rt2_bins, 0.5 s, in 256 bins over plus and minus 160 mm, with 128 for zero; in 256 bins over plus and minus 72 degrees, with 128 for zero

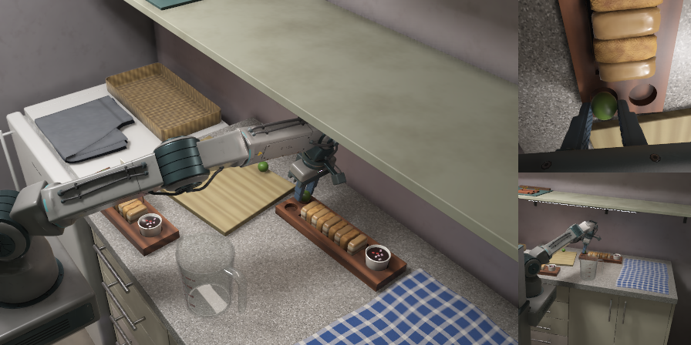R 726 -156 46, -1 25 -97, -100 -4 0, 28. Base. Camera -56 -1026 979, 48 65 -60, 81 -59 0

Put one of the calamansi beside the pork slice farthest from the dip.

0 128 128 123 128 128 128 193 128 128 128
